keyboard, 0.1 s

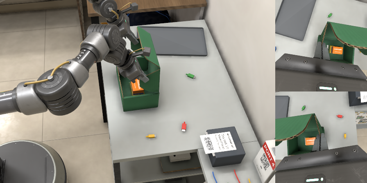R 37 929 818, 52 84 15, 28 0 -96, 2. L -1 927 1022, 54 84 4, 8 0 -100, 2. Base. Camera 1120, 1 78 63, 100 -1 0

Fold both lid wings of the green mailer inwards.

R> a5 f3 w1 i1 e2 l2 x2 L> a3 f3 s2 q2 l2 x2
